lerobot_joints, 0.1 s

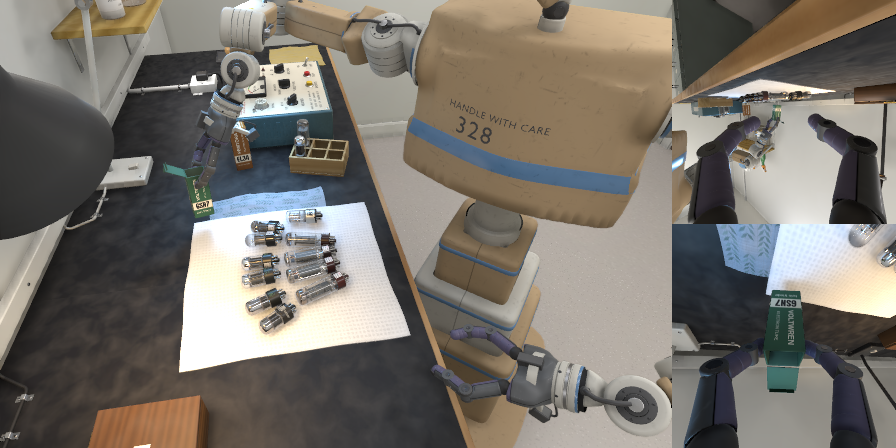R joints 62 97 -50 127 -74 -19 62, 364 -541 938, 54 -22 -81, 52 85 12, 36, tips 0 -27 146, 0 26 146. L joints 71 40 -92 87 -21 33 -36, 428 52 872, 0 -94 -34, 100 0 0, 56, tips 0 37 146, 0 -36 146. Torso joints 435. Camera 812 104 1468, -61 -41 -68, -54 84 -2
{"right_j1.pos": 62.5, "right_j2.pos": 97.3, "right_j3.pos": -50.1, "right_j4.pos": 127.1, "right_j5.pos": -74.0, "right_j6.pos": -19.3, "right_j7.pos": 62.3, "right_grip.pos": 29, "right_thumb_x.pos": 0.0, "right_thumb_y.pos": -26.7, "right_thumb_z.pos": 146.0, "right_index_x.pos": 0.0, "right_index_y.pos": 26.3, "right_index_z.pos": 146.4, "left_j1.pos": 70.7, "left_j2.pos": 40.3, "left_j3.pos": -91.7, "left_j4.pos": 87.4, "left_j5.pos": -20.6, "left_j6.pos": 33.1, "left_j7.pos": -35.7, "left_grip.pos": 44, "left_thumb_x.pos": 0.0, "left_thumb_y.pos": 36.5, "left_thumb_z.pos": 146.0, "left_index_x.pos": 0.0, "left_index_y.pos": -35.8, "left_index_z.pos": 146.3, "t1.pos": 434.8}

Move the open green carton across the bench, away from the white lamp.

{"right_j1.pos": 64.5, "right_j2.pos": 89.3, "right_j3.pos": -45.5, "right_j4.pos": 129.7, "right_j5.pos": -79.9, "right_j6.pos": -19.5, "right_j7.pos": 66.2, "right_grip.pos": 17, "right_thumb_x.pos": 0.0, "right_thumb_y.pos": -21.1, "right_thumb_z.pos": 144.5, "right_index_x.pos": 0.0, "right_index_y.pos": 17.6, "right_index_z.pos": 144.5, "left_j1.pos": 70.7, "left_j2.pos": 40.3, "left_j3.pos": -91.7, "left_j4.pos": 87.4, "left_j5.pos": -20.5, "left_j6.pos": 33.1, "left_j7.pos": -35.7, "left_grip.pos": 45, "left_thumb_x.pos": 0.0, "left_thumb_y.pos": 36.0, "left_thumb_z.pos": 145.6, "left_index_x.pos": 0.0, "left_index_y.pos": -36.2, "left_index_z.pos": 146.3, "t1.pos": 434.8}
